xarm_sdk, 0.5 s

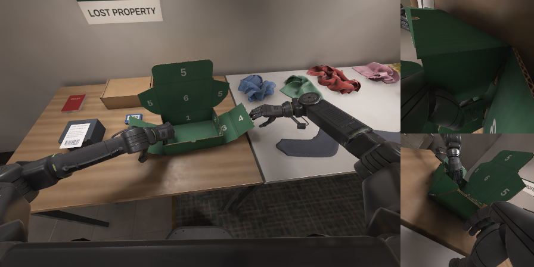R 554 -256 49, 7 40 -91, 15 90 41, 44, tips 13 11 104, 18 68 105, 4 68 105, -10 68 102, -23 70 92. L 524 144 29, 69 24 -68, -22 97 12, 0, tips 13 -33 104, 17 -44 105, 3 -42 105, -11 -40 101, -23 -40 91. Base. Head -1 53. Camera 126 -2 554, 60 -1 -80, -2 -100 0
right.set_servo_cartesian([553.9, -255.8, 48.9, 155.8, 0.2, 170.6])
right.set_gripper_position(469)
right.move_thumb(12.5, 11.0, 104.4)
right.move_index(17.6, 67.9, 105.4)
right.move_middle(3.8, 68.3, 105.4)
right.move_ring(-10.2, 68.4, 101.7)
right.move_little(-23.1, 70.2, 92.1)
left.set_servo_cartesian([523.6, 143.9, 28.7, 170.1, 46.5, -174.2])
left.set_gripper_position(0)
left.move_thumb(12.9, -32.8, 104.1)
left.move_index(17.1, -43.9, 105.0)
left.move_middle(3.4, -42.3, 105.2)
left.move_ring(-10.7, -40.5, 101.0)
left.move_little(-23.0, -40.4, 91.2)
base.move(0.0, 0.0, 0.0)
head.move(-0.9, 53.3)

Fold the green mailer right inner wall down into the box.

right.set_servo_cartesian([550.3, -220.7, 89.0, 154.5, 0.0, 172.7])
right.set_gripper_position(526)
right.move_thumb(12.5, 8.5, 104.5)
right.move_index(17.6, 70.4, 105.4)
right.move_middle(3.8, 70.3, 105.4)
right.move_ring(-10.2, 70.9, 101.7)
right.move_little(-23.1, 72.7, 92.1)
left.set_servo_cartesian([524.8, 144.3, 26.4, 170.1, 46.5, -174.1])
left.set_gripper_position(2)
left.move_thumb(15.3, -54.0, 94.5)
left.move_index(16.7, -35.3, 101.5)
left.move_middle(4.1, -35.8, 101.7)
left.move_ring(-9.7, -38.4, 100.0)
left.move_little(-23.1, -40.5, 91.2)
base.move(0.0, 0.2, 0.0)
